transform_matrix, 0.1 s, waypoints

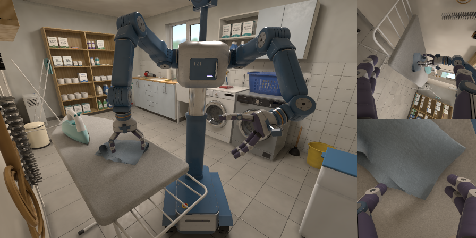R 530 -356 937, -14 -2 -99, -29 96 2, 104, tips 0 -62 145, 12 61 147, -12 59 147. L 651 37 1052, 5 -91 -40, 1 -40 92, 126, tips 0 76 146, 12 -74 147, -12 -74 147. Camera 1152 -136 1296, -94 -1 -34, -1 100 0
right matrix: -0.947 -0.285 -0.145 0.530 -0.285 0.958 -0.018 -0.356 0.144 0.024 -0.989 0.937; gripper: 0.104; thumb: 0.000 -0.062 0.145; index: 0.012 0.061 0.147; middle: -0.012 0.059 0.147
left matrix: 0.999 0.012 0.050 0.651 0.051 -0.403 -0.914 0.037 0.009 0.915 -0.403 1.052; gripper: 0.126; thumb: 0.000 0.076 0.146; index: 0.012 -0.074 0.147; middle: -0.012 -0.074 0.147

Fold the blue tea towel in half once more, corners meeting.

right matrix: -0.949 -0.279 -0.147 0.530 -0.279 0.960 -0.019 -0.356 0.146 0.023 -0.989 0.937; gripper: 0.098; thumb: 0.000 -0.063 0.145; index: 0.012 0.063 0.148; middle: -0.012 0.041 0.148
left matrix: 0.999 0.013 0.051 0.651 0.052 -0.400 -0.915 0.036 0.009 0.916 -0.400 1.052; thumb: 0.000 0.075 0.145; index: 0.012 -0.073 0.147; middle: -0.012 -0.073 0.147
